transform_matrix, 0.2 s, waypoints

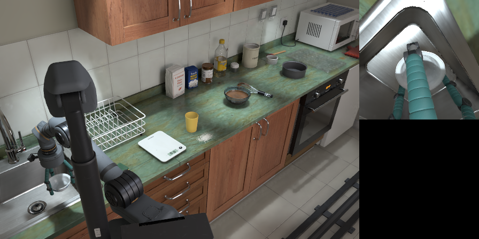R 557 398 925, 0 -2 -100, -84 -54 1, 104. Base. Camera -641 75 2041, 81 -16 -56, -19 -98 0
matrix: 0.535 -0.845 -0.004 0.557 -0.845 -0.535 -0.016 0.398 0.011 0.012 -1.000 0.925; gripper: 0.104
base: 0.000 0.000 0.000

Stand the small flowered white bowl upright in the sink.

matrix: 0.525 -0.851 0.001 0.558 -0.851 -0.525 -0.010 0.406 0.009 0.004 -1.000 0.873; gripper: 0.090
